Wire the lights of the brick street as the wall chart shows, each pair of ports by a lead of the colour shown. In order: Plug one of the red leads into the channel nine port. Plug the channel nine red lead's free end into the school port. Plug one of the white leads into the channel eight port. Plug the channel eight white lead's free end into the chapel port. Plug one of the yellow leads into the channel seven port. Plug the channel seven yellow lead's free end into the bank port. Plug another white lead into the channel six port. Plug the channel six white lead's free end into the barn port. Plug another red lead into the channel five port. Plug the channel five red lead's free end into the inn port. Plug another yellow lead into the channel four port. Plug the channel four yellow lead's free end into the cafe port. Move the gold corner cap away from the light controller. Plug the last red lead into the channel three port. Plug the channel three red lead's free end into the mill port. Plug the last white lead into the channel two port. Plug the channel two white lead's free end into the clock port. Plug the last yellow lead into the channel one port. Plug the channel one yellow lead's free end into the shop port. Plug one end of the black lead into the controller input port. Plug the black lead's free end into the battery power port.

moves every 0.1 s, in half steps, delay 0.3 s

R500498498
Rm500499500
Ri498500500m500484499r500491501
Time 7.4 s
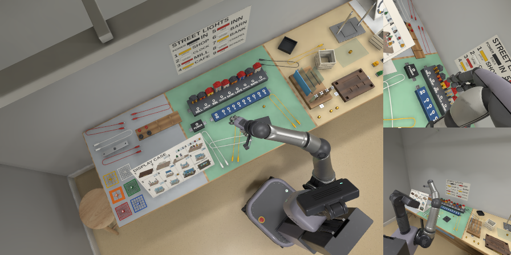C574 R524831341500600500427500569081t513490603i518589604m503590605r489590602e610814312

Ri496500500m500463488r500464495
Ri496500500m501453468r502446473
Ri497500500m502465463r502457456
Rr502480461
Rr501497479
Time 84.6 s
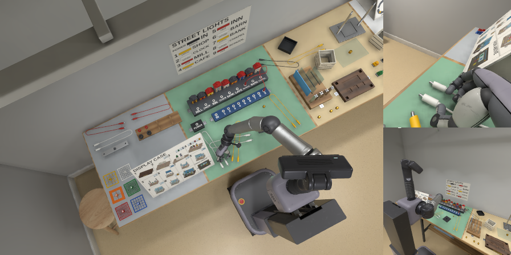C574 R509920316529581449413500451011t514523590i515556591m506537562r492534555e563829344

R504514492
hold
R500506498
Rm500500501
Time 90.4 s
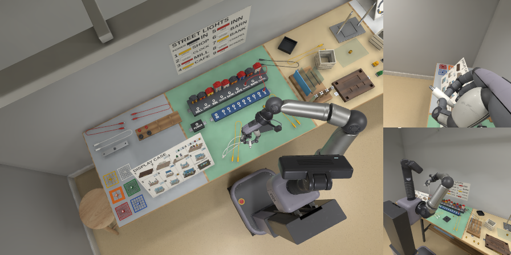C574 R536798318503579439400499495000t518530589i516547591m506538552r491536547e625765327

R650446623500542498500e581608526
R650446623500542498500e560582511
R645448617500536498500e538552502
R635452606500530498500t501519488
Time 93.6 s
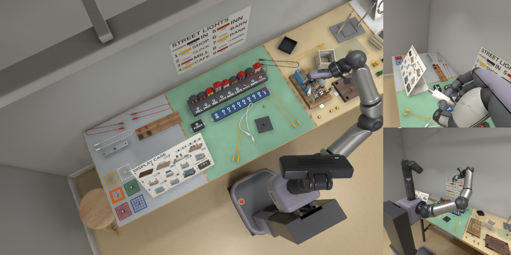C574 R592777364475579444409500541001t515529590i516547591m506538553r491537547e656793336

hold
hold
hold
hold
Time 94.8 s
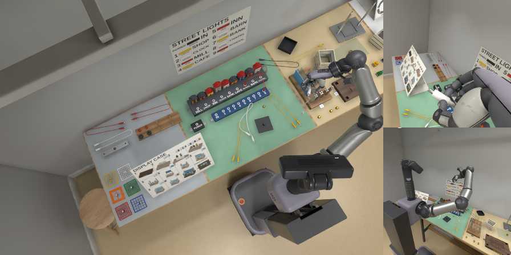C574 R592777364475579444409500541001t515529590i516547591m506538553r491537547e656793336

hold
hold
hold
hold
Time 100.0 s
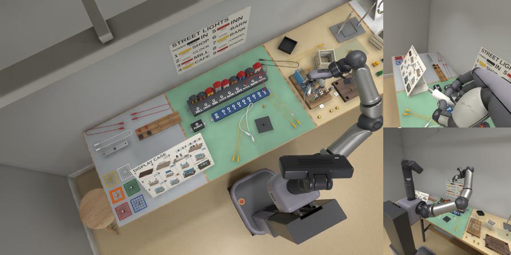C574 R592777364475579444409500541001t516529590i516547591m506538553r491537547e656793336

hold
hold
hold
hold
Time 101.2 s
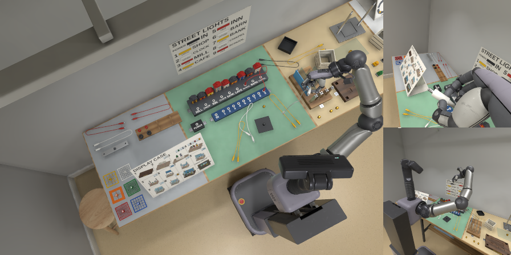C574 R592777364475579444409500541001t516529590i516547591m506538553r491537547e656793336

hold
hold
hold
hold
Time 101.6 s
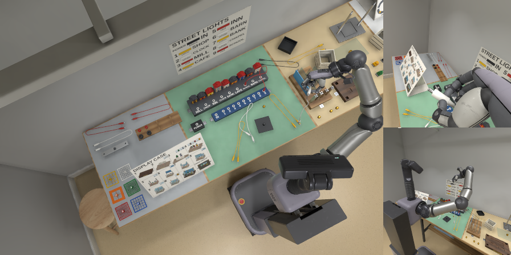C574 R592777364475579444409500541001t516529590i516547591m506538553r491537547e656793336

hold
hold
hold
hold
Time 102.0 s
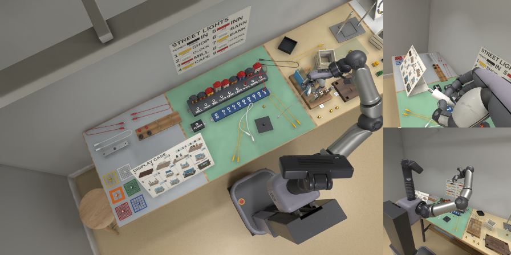C574 R592777364475579444409500541001t516529590i516547591m506538553r491537547e656793336

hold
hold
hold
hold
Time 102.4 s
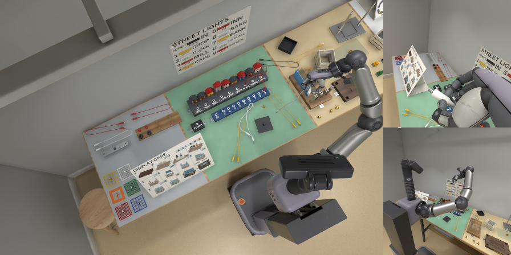C574 R592777364475579444409500541001t516529590i516547591m506538553r491537547e656793336

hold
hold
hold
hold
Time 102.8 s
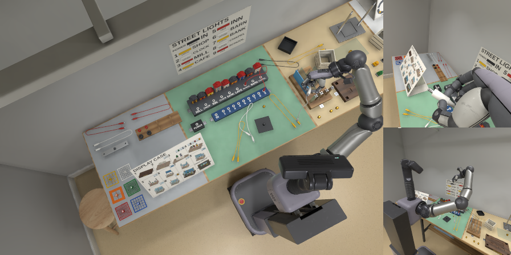C574 R592777364475579444409500541001t516529590i516547591m506538553r491537547e656793336

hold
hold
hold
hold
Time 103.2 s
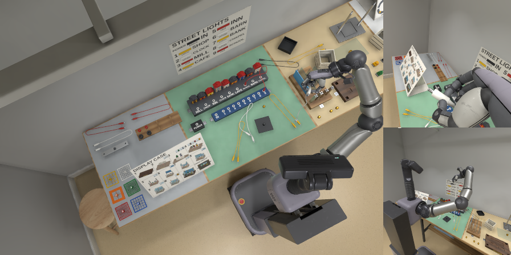C574 R592777364475579444409500541001t516529590i516547591m506538553r491537547e656793336

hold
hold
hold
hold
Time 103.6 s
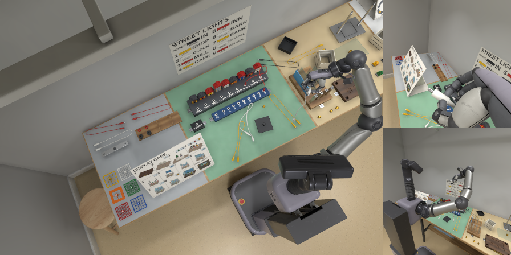C574 R592777364475579444409500541001t516529590i516547591m506538553r491537547e656793336

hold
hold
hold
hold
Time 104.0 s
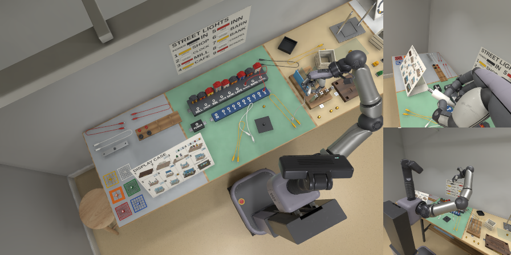C574 R592777364475579444409500541001t516529590i516547591m506538553r491537547e656793336

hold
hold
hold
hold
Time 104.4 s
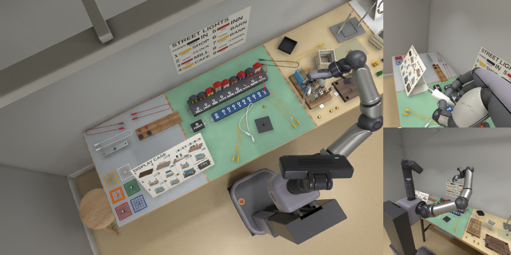C574 R592777364475579444409500541001t516529590i516547591m506538553r491537547e656793336

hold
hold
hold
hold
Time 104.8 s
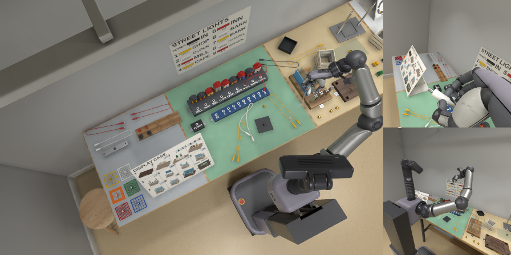C574 R592777364475579444409500541001t516529590i516547591m506538553r491537547e656793336

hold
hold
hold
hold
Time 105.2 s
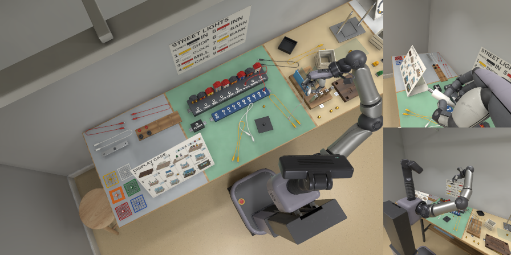C574 R592777364475579444409500541001t516529590i516547591m506538553r491537547e656793336

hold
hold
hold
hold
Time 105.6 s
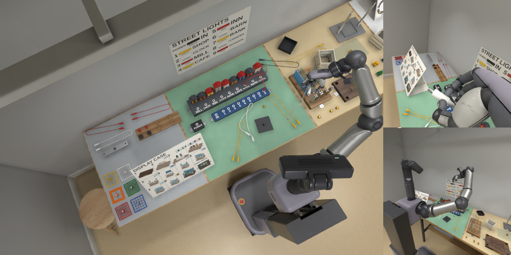C574 R592777364475579444409500541001t516529590i516547591m506538553r491537547e656793336

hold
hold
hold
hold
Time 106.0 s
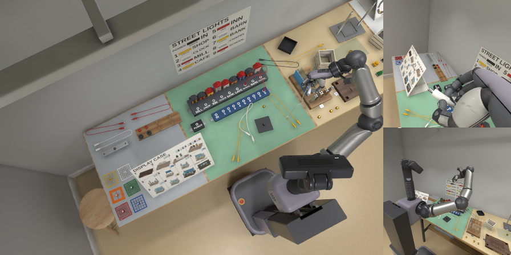C574 R592777364475579444409500541001t516529590i516547591m506538553r491537547e656793336

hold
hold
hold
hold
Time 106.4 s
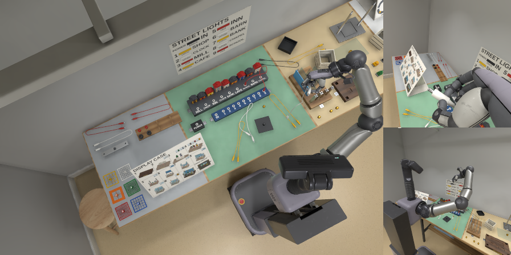C574 R592777364475579444409500541001t516529590i516547591m506538553r491537547e656793336

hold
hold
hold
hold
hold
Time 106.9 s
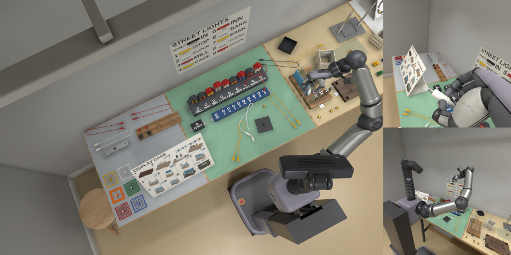C574 R592777364475579444409500541001t516529590i516547591m506538553r491537547e656793336

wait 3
R498510498502496500500
R500526498502492498500
R502554496504484498500
R506582496504476498500
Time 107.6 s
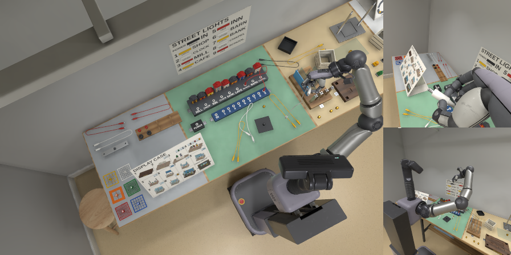C574 R592777364475579444409500541001t516529590i516547591m506538553r491537547e656793336

R508608496508468498500
R510626500510462498500
R512632511514460499500t501510495
R511632525520460499500t501512493i502489493
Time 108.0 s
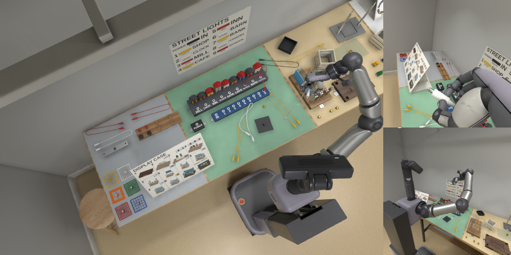C574 R593785364480580444406500534001t516529590i516547591m506538553r491537547e658797336

R510626543526464501500t501514492i503487492
R509620558532466503500t501512494i502489493
R507616570536472506500t501514492i502487491
R506612578540478508500t502516491i503485490
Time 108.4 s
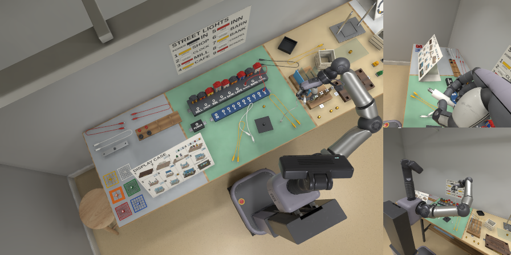C574 R596806366493584447401499512001t516529590i516547591m506538553r491537547e662805337

R502612584542486510500t503518489i504484489
R502610588544492510500t503520488i504482487
R500610588544498510500
R496608590544504510500
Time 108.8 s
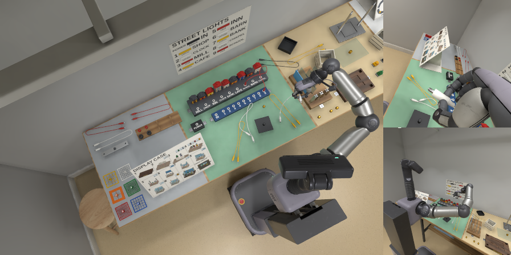C574 R597826377498593462400495495001t515529590i516547591m506538553r491537547e661809339

R488608586544510510500
R480606583546516510500
R465602574546522510500
R451596566546528510500
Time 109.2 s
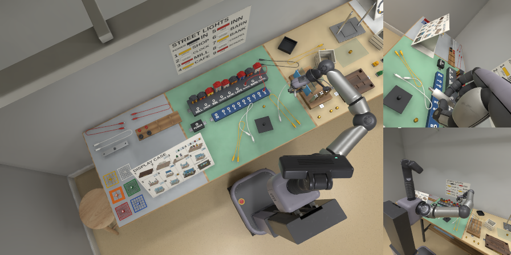C574 R597845393492599485401491490000t516530590i516547591m506538553r491537547e660812341

R435590557548532508500e493524512
R427588553548534506500
R422586548550536504500
R420582544550536504500
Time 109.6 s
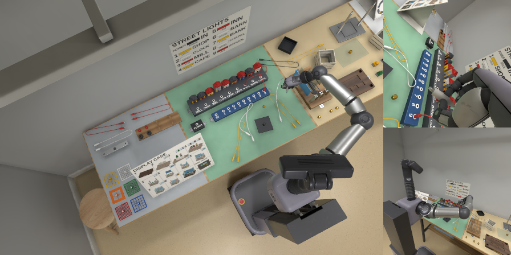C574 R592862407486599511401487498000t516530590i516547591m506538553r491537547e659815343

R426570533544528504500
R437556519536520504500e377398554
R455540516530516503500e347388551
R473536521530518499500e338414543
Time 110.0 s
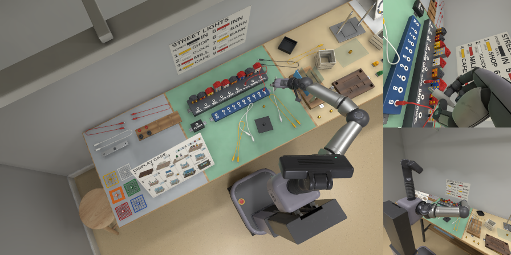C574 R582876416489593535402484512000t516530590i516547591m506538553r491537547e655816347

R479544525536520496500
R475558523540520492500
R475568519541518490500
R475570513539516490500
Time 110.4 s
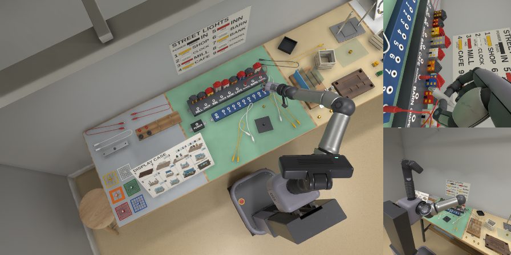C574 R571886420493583556404479520000t516530590i516547591m506538553r491537547e633801355

R480566505535514490500
R482556501530512491500
R486540499522508493500t502519488
R492526498514506497500t501515491i503486491m500500499
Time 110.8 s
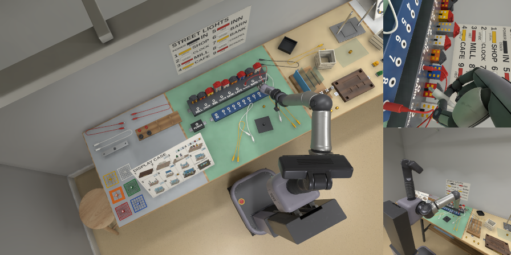C574 R568896425503569572406478525000t516530590i516547591m506538553r491537547e612805360

R496512498508502498500t500510494i502490494r500500499
Rt500508496i501492496
R498500498i501492495
hold
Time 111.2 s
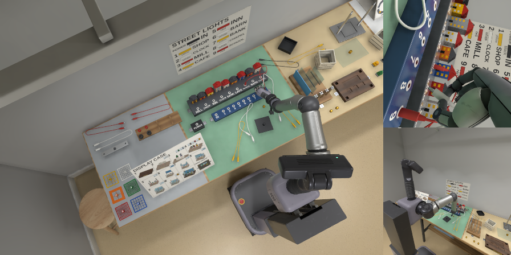C574 R566904426510558581406478527000t516530590i516547591m506538553r491537547e603814362

hold
hold
hold
hold
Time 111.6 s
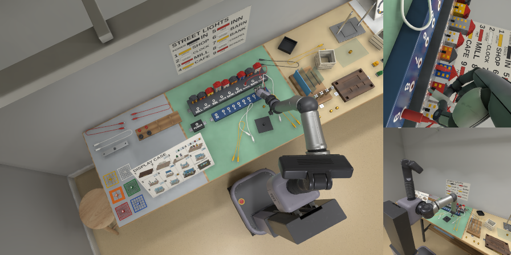C574 R566905426510556582406477527001t515529590i515547591m506538552r491536546e603815362

R498496498
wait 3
R498502496502500498500
R500508494504502496500
R502518492506502494500
R502522490506502492500
R502522492
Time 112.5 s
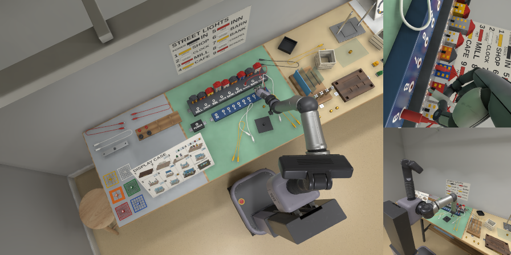C574 R566905426510556582406478527001t515529590i516547591m506538552r491536546e602815362

R500520494
R500516496
R498512496
R498508498502500500500
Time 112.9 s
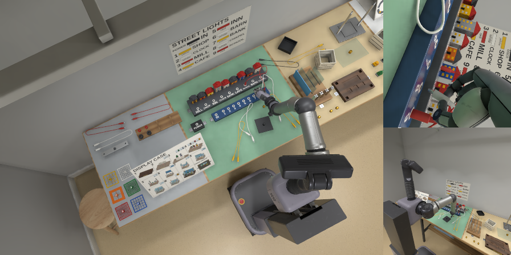C574 R566908425513553584406480527001t515529590i516547591m506538552r491536546e601818362

R498506498
hold
Rt503510495i502491495m500500501r500500501
Rt503512493i502489494
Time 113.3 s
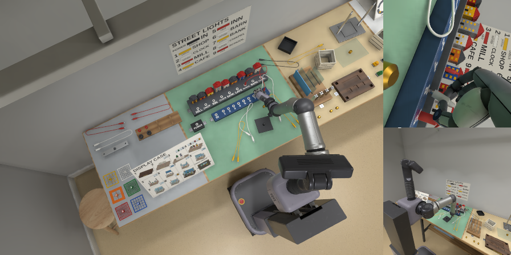C574 R566910425513553584406480527001t515529590i516547591m506538552r491536546e600820362

Rt503514492i502487492
Rt503516491i502485490
Rt503518489i502483488
R500502496t504520487i504482487
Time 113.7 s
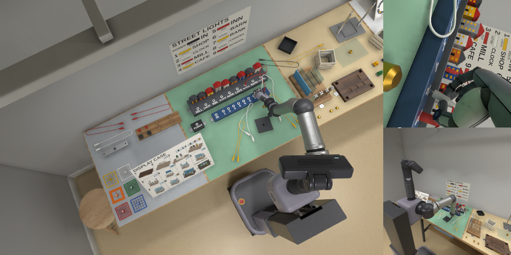C574 R566911425513552584406480527001t515529590i517547591m506538552r491536546e600821362

R500504496498500500500t504521487i504481487
R498506496
R496508494
R492510492
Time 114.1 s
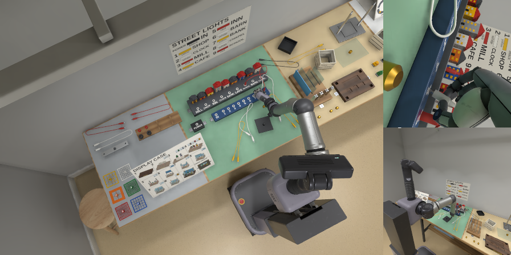C574 R566911425513552584406480527001t515529590i516547591m506538553r491537547e600821362

R490512490
R490514492
R492518492
R494520496500500502500
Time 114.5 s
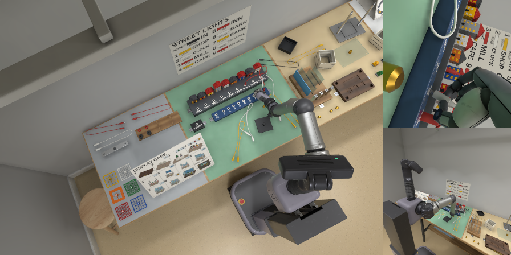C574 R566911424513553584406480527000t514529590i515547592m506538553r491537547e600821362

R496522496
R498522496
R500520496498500502500t508521486i505481486
R500518496498500502500
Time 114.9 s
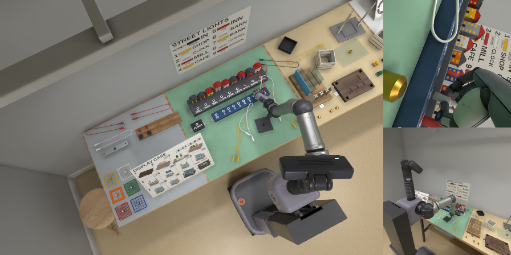C574 R565912424513552584406479527000t512530590i515547592m506538553r491537547e599823362

R500520496498500502500
R500520498498500502500
Rt506520487i505480485
hold
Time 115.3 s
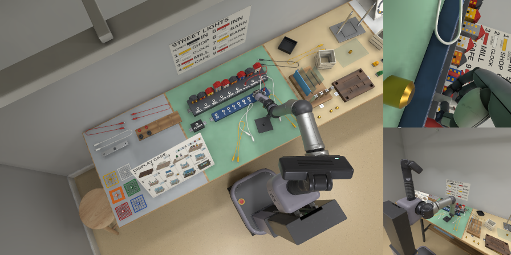C574 R565913424512552585406478527000t511530590i515547592m506538553r491537547e599824362

hold
hold
hold
R500508498
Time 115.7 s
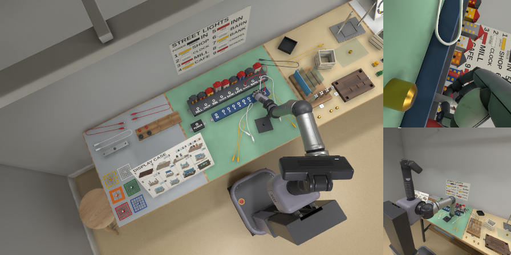C574 R565913424511552585407476527000t510530590i515547592m506538553r491537547e599825362

R500500500500500500500
R500496500
R500494500
R500492500
hold
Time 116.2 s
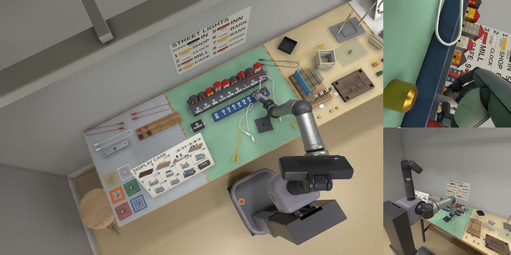C574 R565914424511552585407476527000t510530590i515547592m506538553r491537547e599825362

Rt506517489i504484488
R498494498t505513492i503488492m500500499r500500499
Rt505515491i503486491
Rt505518489i504484489
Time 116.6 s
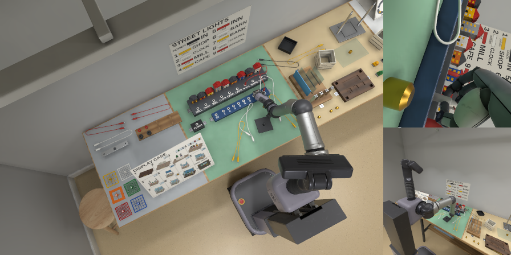C574 R565913424512552585407476527000t511530590i516547592m506538553r491537547e599824362

Rt505520487i504483487r500500501
Rt505521486i504481486m500500501
Rt503512494i502489494r500500501
R498498498t500499500i500499500m500500499r500500499
R498500498t500498500i499501500m500500499
Rt500497500i499503500
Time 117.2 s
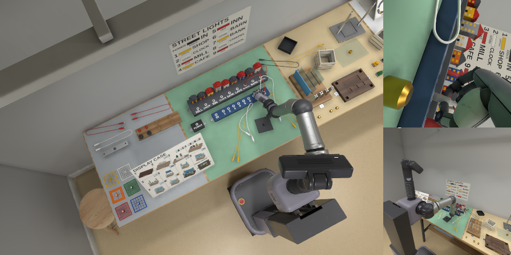C574 R565913424512552585407476527001t512529590i516546591m506538552r491536547e599824362

R500498496t500497499i499504499
R498492494498500500500t501494500i499508499m500499503r500499502
R497482486496500500500t502496500m500498506r500498505e514476501
R493470478494498502500t502499500m500499507r500498506e512466501
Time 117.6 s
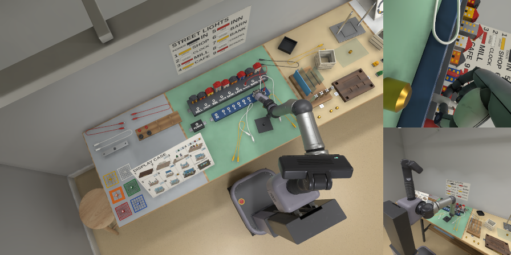C574 R565913424511552585407476527004t512526591i515548592m506538552r491536546e599824362

R490456463488496503500m500500507r500498506e520446499
R484440449482494507500r500499505e520422493
R481426437476494509500m499500503e527406487
R479416431472492509500e533396480
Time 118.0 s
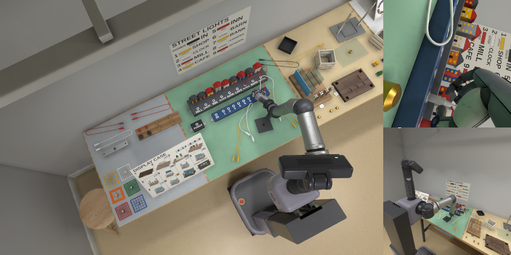C574 R564911422511554584407476528012t513522590i514555591m506536557r491534550e600821362

R481420437474494507500e533404476
R484434451478494505500m500500501e529426477
R489456469486496503500e521452483
Re510476490
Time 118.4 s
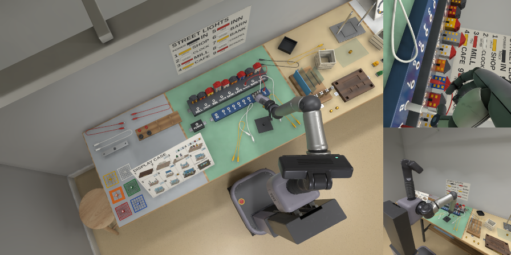C574 R562900413506564577407476527011t514523590i514556591m505536562r491533555e604807361

hold
hold
hold
R500498496494496502500
